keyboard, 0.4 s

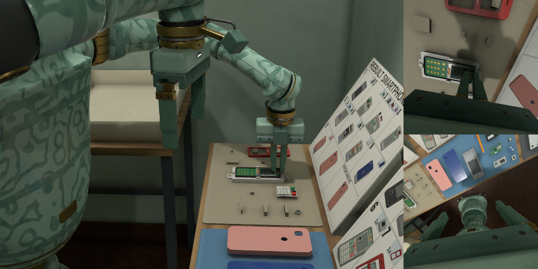R -31 267 669, 0 100 0, -32 0 -95, 110. L 177 542 1068, 0 100 0, 100 0 -9, 10. Base. Camera 575, -1 39 92, 100 2 0

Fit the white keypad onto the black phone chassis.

L> r9
